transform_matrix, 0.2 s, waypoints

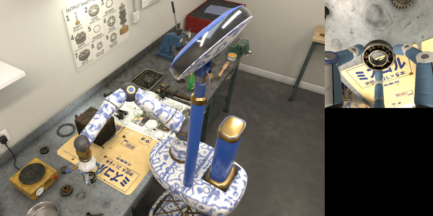R 374 398 104, 4 2 -100, 67 -75 1, 62, tips 0 -40 146, 33 19 146, -34 20 146. Base. Camera -371 822 1248, 43 -62 -66, -81 -58 1
matrix: 0.744 0.667 0.038 0.374 0.666 -0.745 0.025 0.398 0.045 0.007 -0.999 0.104; gripper: 0.062; thumb: 0.000 -0.040 0.146; index: 0.033 0.019 0.146; middle: -0.034 0.020 0.146
base: 0.000 0.000 0.000

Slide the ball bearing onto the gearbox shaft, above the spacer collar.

matrix: 0.834 0.549 0.054 0.375 0.549 -0.835 0.016 0.341 0.053 0.016 -0.998 0.119; gripper: 0.047; thumb: 0.000 -0.028 0.143; index: 0.019 0.011 0.142; middle: -0.019 0.011 0.142
